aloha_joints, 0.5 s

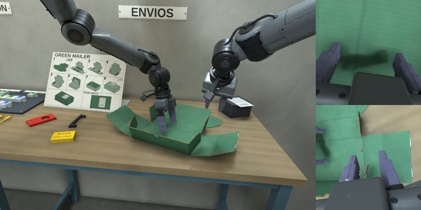R joints 21 66 -72 123 -17 -49 97, 351 -245 174, 46 11 -88, 5 -99 -9, 36. L joints 35 3 -70 52 -50 -34 18, 405 -61 28, -1 -26 -97, -100 2 0, 94. Torso joints 717. Base. Camera -318 -326 435, 84 37 -38, 42 -91 3
[0.617, 0.044, -1.216, 0.910, -0.871, -0.598, 0.318, 1.00, 0.367, 1.159, -1.256, 2.146, -0.292, -0.861, 1.684, 0.38, 0.717, 0.000, 0.000, 0.000]

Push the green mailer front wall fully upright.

[0.508, 0.228, -1.321, 1.583, -0.812, -1.009, 0.546, 0.47, 0.592, 1.029, -1.291, 1.891, -0.658, -0.556, 1.309, 0.89, 0.718, 0.000, 0.000, 0.000]
